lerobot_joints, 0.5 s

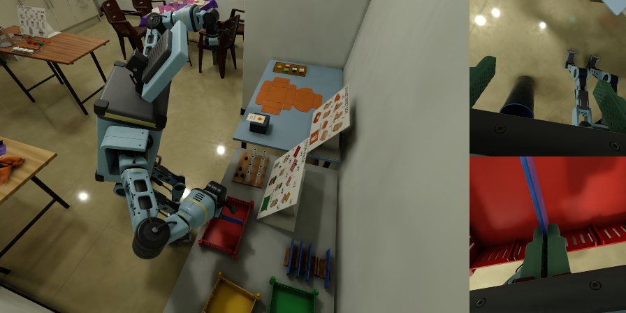R joints 97 77 -100 125 -110 71 -102, 359 -363 95, 2 -1 -100, -44 -90 -1, 3. L joints 14 125 25 97 126 -96 20, 412 434 482, 0 0 -100, 0 -100 0, 110. Torso joints 430. Base. Camera 372 -850 1070, 8 65 -75, 99 -12 0
{"right_j1.pos": 97.4, "right_j2.pos": 77.3, "right_j3.pos": -99.6, "right_j4.pos": 125.4, "right_j5.pos": -110.0, "right_j6.pos": 70.8, "right_j7.pos": -101.7, "right_grip.pos": 2, "left_j1.pos": 13.7, "left_j2.pos": 125.1, "left_j3.pos": 25.5, "left_j4.pos": 97.1, "left_j5.pos": 126.0, "left_j6.pos": -96.5, "left_j7.pos": 20.4, "left_grip.pos": 100, "t1.pos": 430.4, "forward.pos": 0.0, "left.pos": 0.0, "turn_left.pos": 0.0}

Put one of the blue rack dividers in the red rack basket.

{"right_j1.pos": 96.1, "right_j2.pos": 76.0, "right_j3.pos": -100.0, "right_j4.pos": 122.9, "right_j5.pos": -109.2, "right_j6.pos": 69.8, "right_j7.pos": -102.8, "right_grip.pos": 0, "left_j1.pos": 13.7, "left_j2.pos": 125.1, "left_j3.pos": 25.5, "left_j4.pos": 97.1, "left_j5.pos": 126.0, "left_j6.pos": -96.5, "left_j7.pos": 20.4, "left_grip.pos": 100, "t1.pos": 430.4, "forward.pos": 0.0, "left.pos": 0.0, "turn_left.pos": 0.0}
